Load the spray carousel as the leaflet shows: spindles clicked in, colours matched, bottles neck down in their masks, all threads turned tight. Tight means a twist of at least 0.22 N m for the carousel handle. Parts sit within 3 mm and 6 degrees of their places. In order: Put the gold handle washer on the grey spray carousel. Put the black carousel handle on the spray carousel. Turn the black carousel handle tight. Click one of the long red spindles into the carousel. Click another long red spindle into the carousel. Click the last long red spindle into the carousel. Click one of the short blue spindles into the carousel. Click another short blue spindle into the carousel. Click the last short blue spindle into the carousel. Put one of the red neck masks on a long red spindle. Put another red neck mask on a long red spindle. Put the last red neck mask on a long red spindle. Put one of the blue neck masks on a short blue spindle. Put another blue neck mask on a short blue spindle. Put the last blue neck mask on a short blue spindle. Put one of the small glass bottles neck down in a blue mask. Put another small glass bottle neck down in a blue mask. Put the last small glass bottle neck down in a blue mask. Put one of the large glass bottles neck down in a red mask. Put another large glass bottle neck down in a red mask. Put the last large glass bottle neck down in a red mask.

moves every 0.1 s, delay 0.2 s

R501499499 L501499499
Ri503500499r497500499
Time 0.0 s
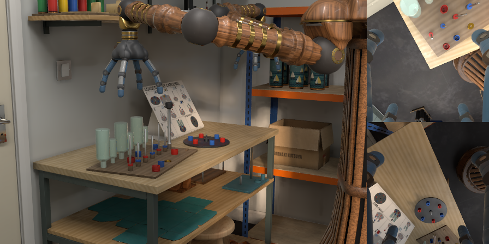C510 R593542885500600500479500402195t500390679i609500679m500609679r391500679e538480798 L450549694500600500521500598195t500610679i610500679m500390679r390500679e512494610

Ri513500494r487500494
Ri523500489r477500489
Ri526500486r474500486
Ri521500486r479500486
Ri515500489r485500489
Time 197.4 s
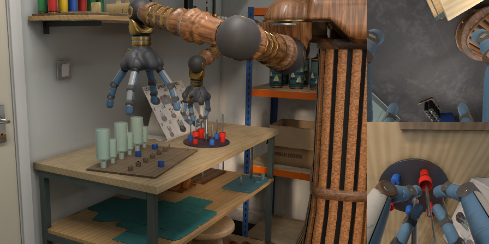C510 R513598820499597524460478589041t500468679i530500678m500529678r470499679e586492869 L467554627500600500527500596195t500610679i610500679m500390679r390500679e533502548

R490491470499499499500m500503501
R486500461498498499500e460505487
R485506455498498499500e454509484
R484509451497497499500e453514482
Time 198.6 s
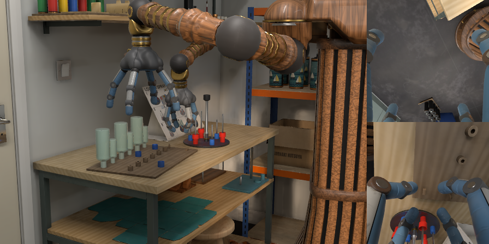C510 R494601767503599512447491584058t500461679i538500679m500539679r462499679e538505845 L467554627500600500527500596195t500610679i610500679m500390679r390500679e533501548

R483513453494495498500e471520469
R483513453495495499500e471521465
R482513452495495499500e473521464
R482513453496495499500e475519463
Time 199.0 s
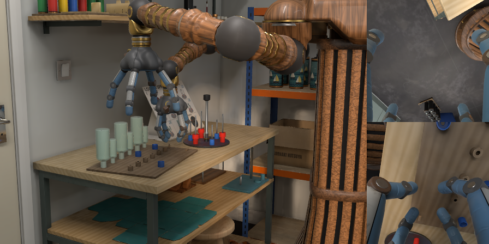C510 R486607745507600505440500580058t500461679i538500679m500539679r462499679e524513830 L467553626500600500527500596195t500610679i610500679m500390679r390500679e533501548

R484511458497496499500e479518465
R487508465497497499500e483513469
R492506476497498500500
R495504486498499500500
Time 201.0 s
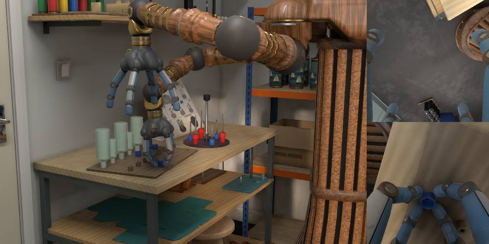C510 R476625719511599499434507575029t500475679i528500679m500524679r473500679e513528810 L467554627500600500527500596195t500610679i610500679m500390679r390500679e533501548

Rt500505500i495500500m500494500r505500500
Rt500499500i495500500m500500499r505500500
Rt500499499i495500500m500500499r501500500
Rt500503499i498500499m500496498r502500499
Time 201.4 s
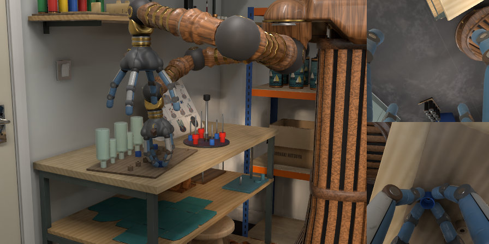C510 R476625719510599500434507575023t500478680i522500679m500521680r478500680e513528810 L467554627500600500527500596195t500610679i610500679m500390679r390500679e533501548

Rt500508497i493500496m500489496r508500496
Rt500510496i489500494m500486494r513500494
Rr512500494
hold
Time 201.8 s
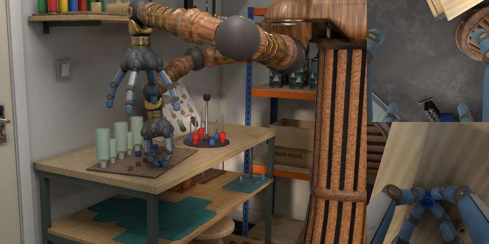C510 R476625719510599499434507575021t500479679i521500679m500520679r479500679e513528810 L467554627500600500527500596195t500610679i610500679m500390679r390500679e533501548

R501496501t500509496m500487494
R501492502
R502487508500501500500
R504484516500502500500t500510495i489500494m500486493r512500494
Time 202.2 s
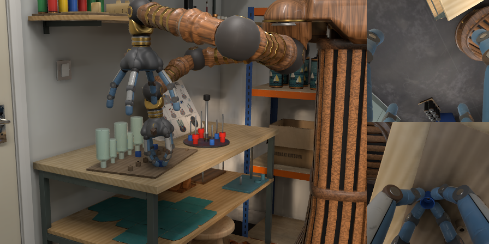C510 R476624719510599499434507575021t500479679i521500679m500520680r479500679e513527811 L467554627500600500527500596195t500610679i610500679m500390679r390500679e533501548

R506482527501503499500m500485492e508487518
R507482536502504499500e512484524
R508483543502505499500t500511495i488500494m500484492r513499493e517487530
R509484547501506498500t500512494i487500493m500483491r515499492e521491533
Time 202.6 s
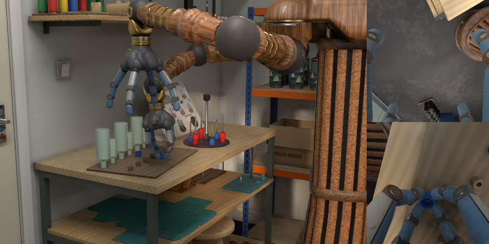C510 R478616730511599501437506578021t500479679i521500679m500520679r479500679e518521820 L467554627500600500527500596195t500610679i610500679m500390679r390500679e533501548

R509485549501506498500m500482490e523490533
R509484549501505498500e524488532
R510485549501505498500e527489532
R509484549501505499500e528490530
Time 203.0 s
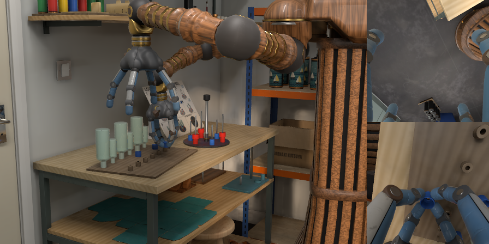C510 R481610751513599501444507583020t500479679i521500678m500520679r479500679e529516836 L467554627500600500527500596195t500610679i610500679m500390679r390500679e533501548

R509484549500505499500e528488527
R509485549500505498500
R510485549500505498500
R510486549500505499500e532492524
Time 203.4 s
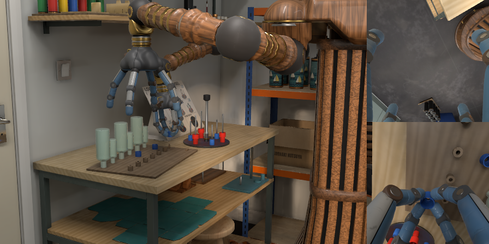C510 R485603772514599500451507587020t500479679i521500678m500520679r479500679e542511849 L467553627500600500527500596195t500610679i610500679m500390679r390500679e533502548

R510487550499506499500e534491523
R510487550499507499500e534493521
R510488550499507499500e534493519
R511487550499507499500
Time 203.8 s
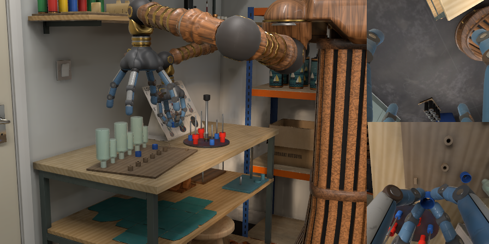C510 R489597794515599497459509591020t500479679i521500678m500520679r479500679e558507860 L467554627500600500527500596195t500610679i610500679m500390679r390500679e533502548

R511488550499507499500
R511488550499507500500t500513493i488501494m501482490
R512490548499507500500e530495511
R514493546500507500500e528494509
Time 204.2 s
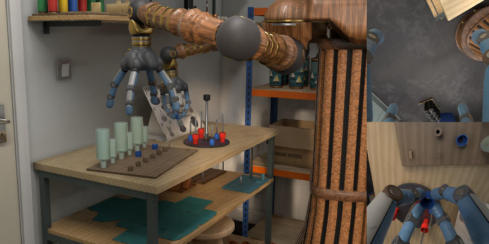C510 R493592816515599493469512594020t500479679i521500679m500520679r479500679e574505868 L467554627500600500527500596195t500610679i610500679m500390679r390500679e533502548

R517501541501508501500e530498509
R521508535502509502500
R523514526502509503500
R522517519502508503500
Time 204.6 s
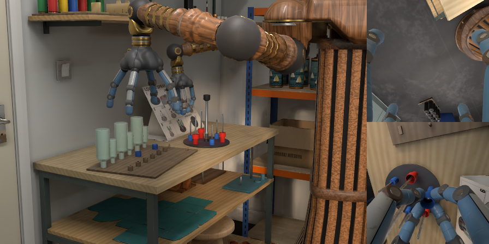C510 R500592834512599491481511597020t500480679i521500679m500520679r479500679e589504872 L467554627500600500527500596195t500610679i610500679m500390679r390500679e533502548

R517514512502506502500
R511509507502504501500m501481489r514499493
R505504502
R502501500
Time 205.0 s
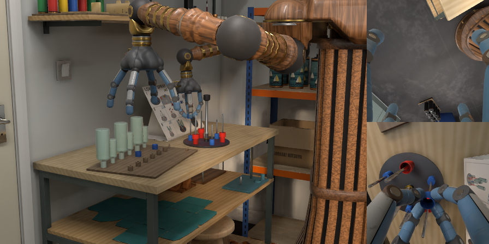C510 R507598840508599493490508599020t500480679i521500679m500520679r479500679e599507875 L467553627500600500527500596195t500610679i610500679m500390679r390500679e533502548

hold
hold
R501500499
R501502499
R501506499
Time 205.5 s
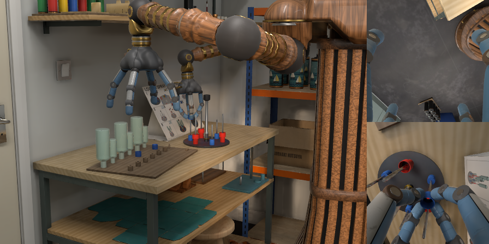C510 R507599840508599493490507599020t500480679i521500679m500520679r479500679e599507875 L467554627500600500527500596195t500610679i610500679m500390679r390500679e533502548

R501511500e497504500
R501518500
R501523500
R501527499
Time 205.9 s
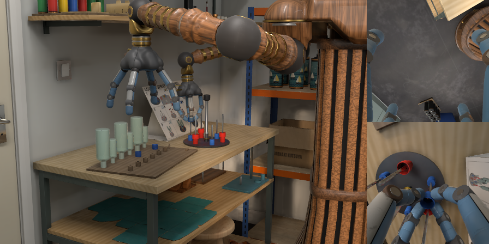C510 R507604840509599493490507599020t500480679i521500679m500520679r479500679e598509875 L467554627500600500527500596195t500610679i610500679m500390679r390500679e533502548

R501528500i489500495m500480489r513500493
R501523500e496512500
R501517500
R501510499
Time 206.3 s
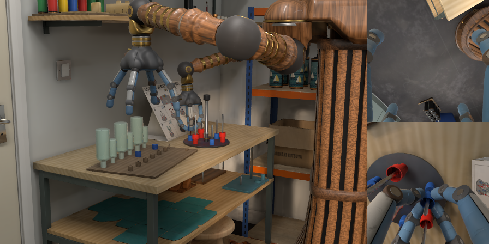C510 R507616840509599493490508599020t500480679i521500679m500520679r480500679e597517875 L467554627500600500527500596195t500610679i610500679m500390679r390500679e533502548

R501505499
hold
hold
R501496500t500510495i492501496m500485492r509499496
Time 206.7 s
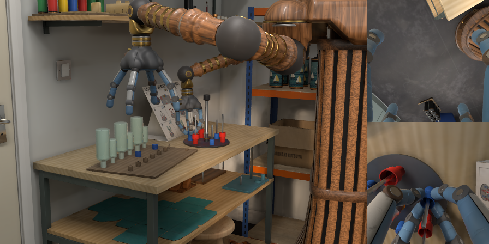C510 R507619840509599493490508599020t500480679i521500679m500520679r480501679e596518874 L467553627500600500527500596195t500610679i610500679m500390679r390500679e533502548

R501490500t500504499i497500499m500495498r503500499
R501482500t500499500i501500500m500501500r499500500
R501475500t500499500i501500500m500501500
R499470500t500498499i502500499m500501499r498500499e500482500
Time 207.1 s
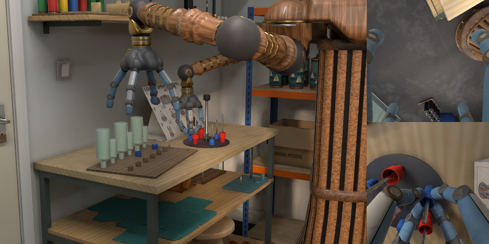C510 R507615840508599494490507599022t500479680i522500679m500521680r478501679e597516875 L467554627500600500527500596195t500610679i610500679m500390679r390500679e533502548

R496469500501498500500t500498499i502500499m500502499r498500499e496481499
R487473500501494500500t500494499i505500499m500506499r494500499e486485497
R479481499502491500500t500490500i510500500m500511500r490500500e476491495
R471487498503487500500t500486500i515500500m500515500r485500500e468493493
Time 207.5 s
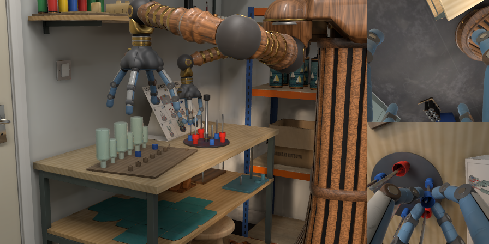C510 R504602840508600495486506599028t500475679i525500678m500523679r475501679e596509874 L467554627500600500527500596195t500610679i610500679m500390679r390500679e533502548

R470495493504484501500i511500501m500512500r487499500e463498491
R474501486504483502500r493500500e467499491
R481504479504482503500r498500500
R489507472504482504500i501500500r501500500
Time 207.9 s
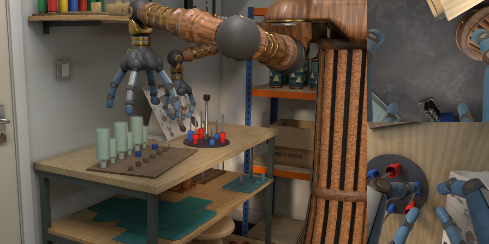C510 R491600837508600502464501593056t500462679i538500679m500538679r460500679e583506871 L467554627500600500527500596195t500610679i610500679m500390679r390500679e533502548

R494508467504482504500
R496509465503482505500e483503494
R496509465503482505500e485503495
R497508466502482505500e486505495
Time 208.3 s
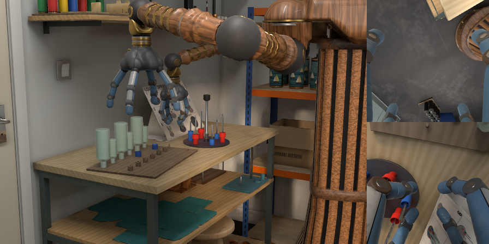C510 R487603824500600508440494580057t500461679i538500679m500539679r461500679e575507868 L467553627500600500527500596195t500610679i610500679m500390679r390500679e533501548

R498507466502482505500e487503495
R500505467501482505500
R502503468501482505500
R503502468501482505500
